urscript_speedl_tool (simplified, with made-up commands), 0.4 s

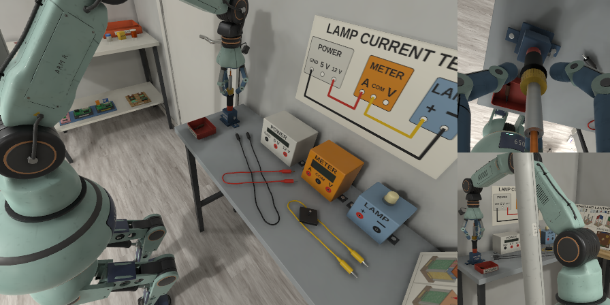R 10 378 748, 0 100 0, 39 0 -92, 38, tips 0 -27 147, 23 14 147, -24 14 147. Base. Camera 1317, 1 68 73, 100 -1 0

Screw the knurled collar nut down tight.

speedl(in_tool([0.000, 0.000, 0.000, 0.00, 0.01, -2.10]), a=5)
rq_move(186)
set_thumb([0.000, -0.003, 0.000])
set_index([0.000, 0.000, 0.000])
set_middle([0.000, 0.000, 0.000])
set_base([0.000, 0.000, 0.000])
